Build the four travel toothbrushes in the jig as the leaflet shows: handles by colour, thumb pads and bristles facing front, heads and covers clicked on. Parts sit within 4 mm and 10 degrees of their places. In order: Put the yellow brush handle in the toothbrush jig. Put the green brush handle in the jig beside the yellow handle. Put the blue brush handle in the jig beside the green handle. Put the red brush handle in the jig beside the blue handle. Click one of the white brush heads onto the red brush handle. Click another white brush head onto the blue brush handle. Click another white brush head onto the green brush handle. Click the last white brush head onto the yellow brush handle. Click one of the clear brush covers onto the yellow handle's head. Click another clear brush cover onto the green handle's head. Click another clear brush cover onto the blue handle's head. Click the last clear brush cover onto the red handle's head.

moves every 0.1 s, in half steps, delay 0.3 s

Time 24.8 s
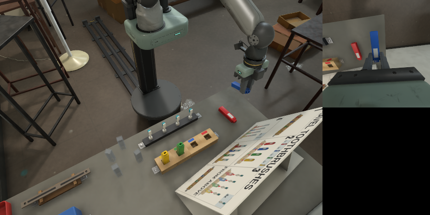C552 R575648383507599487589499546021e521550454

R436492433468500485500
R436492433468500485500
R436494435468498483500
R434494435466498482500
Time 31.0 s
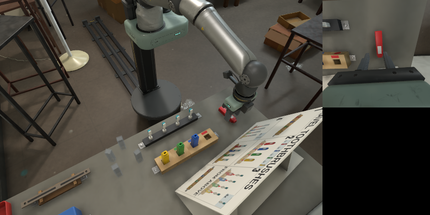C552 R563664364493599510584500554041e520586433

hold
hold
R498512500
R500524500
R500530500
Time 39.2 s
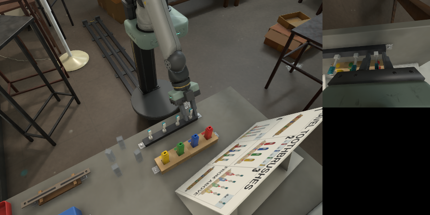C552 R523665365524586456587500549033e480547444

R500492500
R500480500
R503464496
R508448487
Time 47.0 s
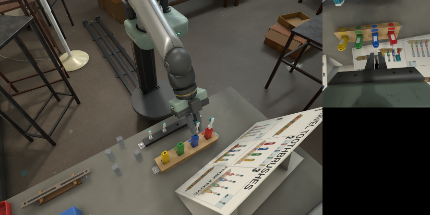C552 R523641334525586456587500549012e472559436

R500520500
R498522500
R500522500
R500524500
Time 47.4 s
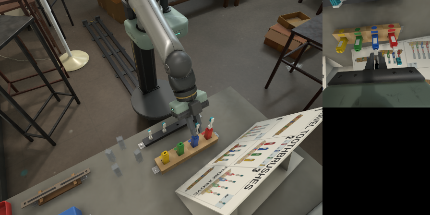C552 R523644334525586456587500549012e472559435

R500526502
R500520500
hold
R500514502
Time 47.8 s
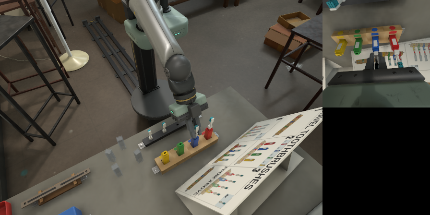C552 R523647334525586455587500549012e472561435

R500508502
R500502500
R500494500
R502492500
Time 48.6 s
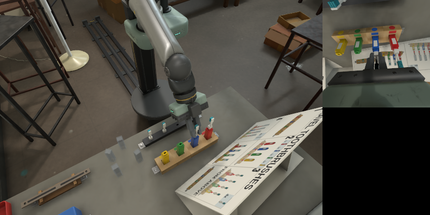C552 R523646334524586456587500549012e473560435

R500506500500500500522
R500506500
hold
hold
R498500502
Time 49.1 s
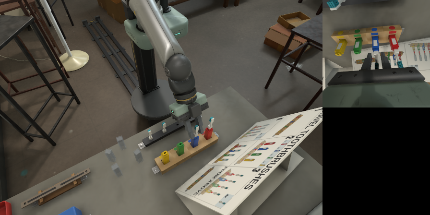C552 R523647334524586456587500549034e473560435

R492496513
R484494526
R466494537
R446498544
R428502543
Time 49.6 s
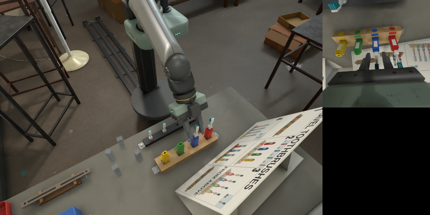C552 R522646336525586456587500549034e471558437

R419510538
R424522530
R439530525
R461540516
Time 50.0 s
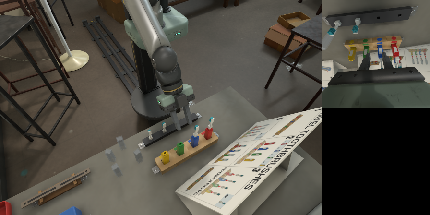C552 R509646345524586456587501549034e461551443

R478548509
R491554507
R495554503
R500544502
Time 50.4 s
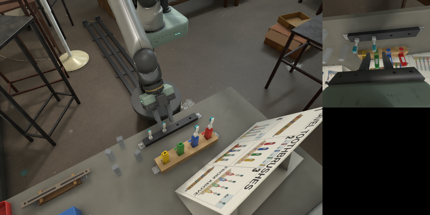C552 R497654349525586456587500549034e455553444

R500530502
R500514502
R500506502
hold
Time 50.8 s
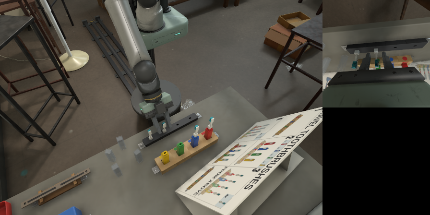C552 R497664350525586456587500549034e455557441

hold
R500500500500500500466
hold
hold
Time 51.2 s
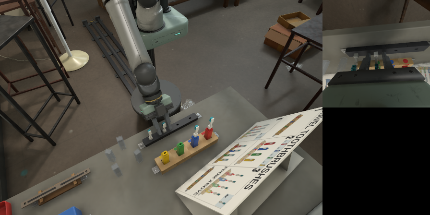C552 R497665350525586456587500549034e456557440

hold
R500498500
R500486500
R500470498
R506456491
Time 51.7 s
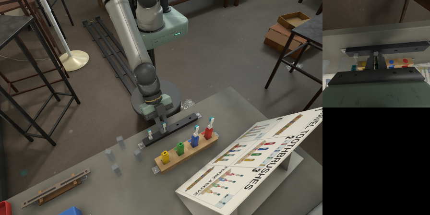C552 R497665350525586456587500549012e456557440

R512446478e495492507
R523444457
R534448437
R545450424
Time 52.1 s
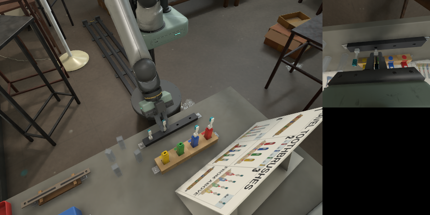C552 R498658349524586456587500549012e455554443

R543454424
R536464437
R527474456
R512486476
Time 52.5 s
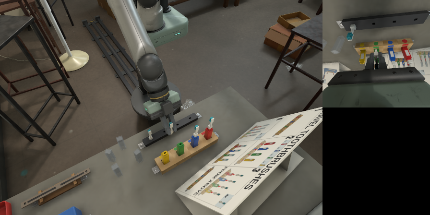C552 R505646335525587457587500549012e461560436

R503496492
hold
hold
R500506500
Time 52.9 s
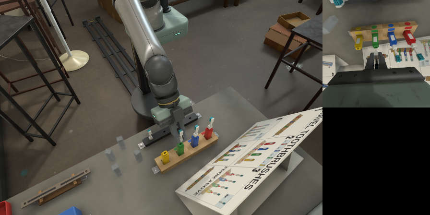C552 R510642327524587456587500549012e465564433

R500512500
R500518500
R500520500
R500520500
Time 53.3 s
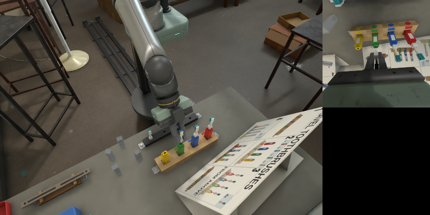C552 R510642327524586456587500549012e466564433

R500522500
R500524500
R500528502
hold
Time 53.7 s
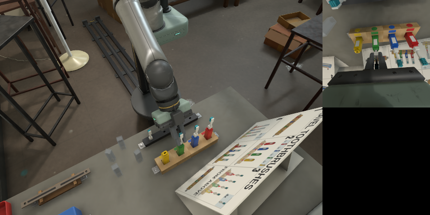C552 R510646326525586456587500549012e466566432

hold
R500514500
R500508500
R500500500
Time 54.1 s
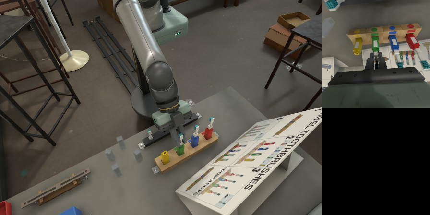C552 R510647326525586455587501549012e466566432

R500494502
R500492500
hold
hold
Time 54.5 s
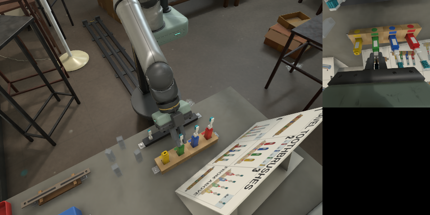C552 R510647326525586456587500549012e466566432

hold
R500504500
R500508500500500500522
hold
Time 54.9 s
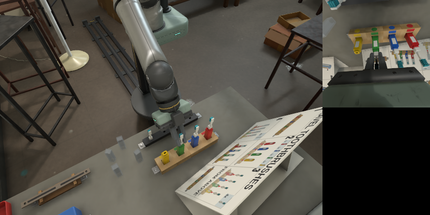C552 R510646326525586456587500549012e466566432

hold
hold
R498500502
R492496513
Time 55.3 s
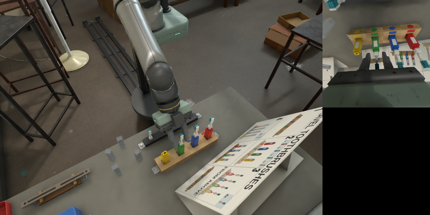C552 R510647326525586456587500549034e466566432

R484494526
R466492537
R446496544
R428502543e440476533
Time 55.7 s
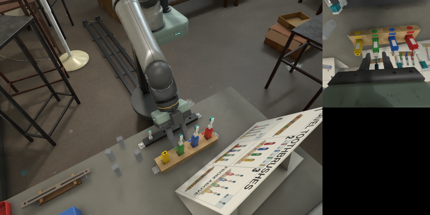C552 R509647328524586456587500549034e465565433

R419510538
R422522530
R440528523
R463540516
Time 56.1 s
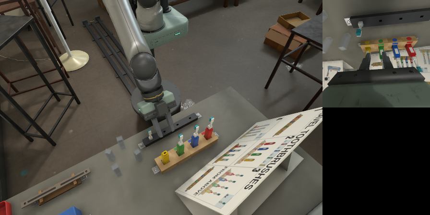C552 R493647338524586456587501549034e452557441

R478548509
R491554507
R495554503
R500544502
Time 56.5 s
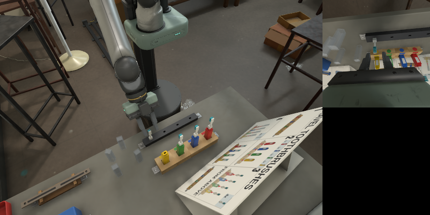C552 R484655342525586456587500549034e446560443

R500530502
R500514502
hold
hold
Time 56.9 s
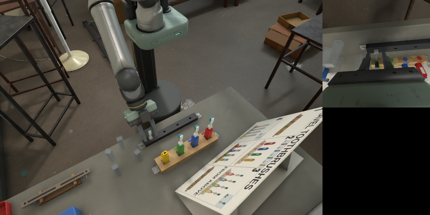C552 R483665343525586456587500549034e445564440

hold
R500500500500500500466
hold
hold
hold
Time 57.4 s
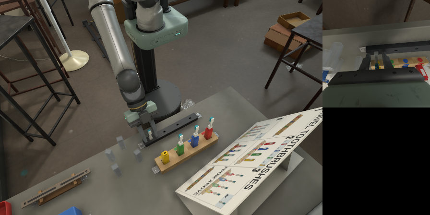C552 R483665343525586456587500549026e445564440

R500494500
R500480500
R503462494
R508448485
R519442469
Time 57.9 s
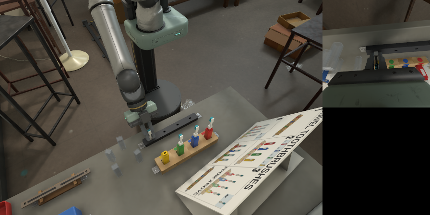C552 R483665343525586456587500549012e445564440

R531446446
R540452429
R545452422
R542456428
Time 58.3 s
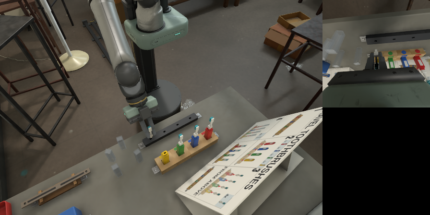C552 R486653338525586456587500549012e449562440

R531468444
R518482464
R506492485
hold
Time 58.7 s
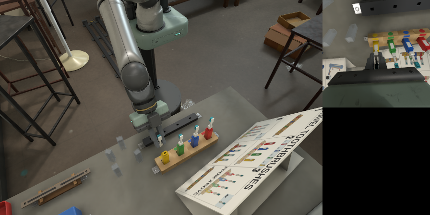C552 R495644323525587457587500549012e458568433

hold
hold
R502506500
R502512500
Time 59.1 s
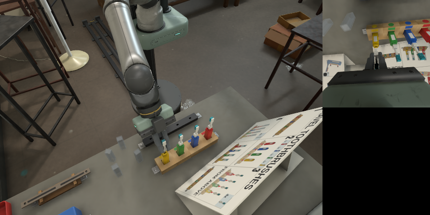C552 R497641319525586456587500549012e461572431

R502518500
R500520500
R500520500
R500522500
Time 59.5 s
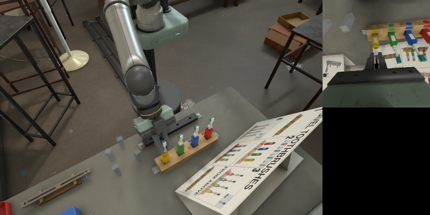C552 R497644319525586456587500549012e461573430

R500524500
R500526502
hold
hold
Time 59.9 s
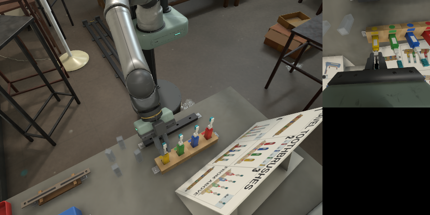C552 R497647319525586455587501549012e461574430

R500514500
R500508500
R500500500e496506497
R500494500
R500492500
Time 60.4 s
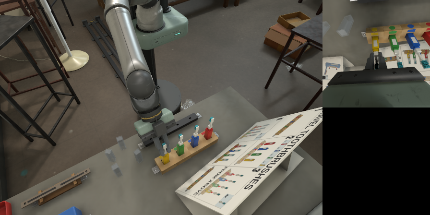C552 R497647319525586455587501549012e461574430

R500494500
hold
hold
R500504500
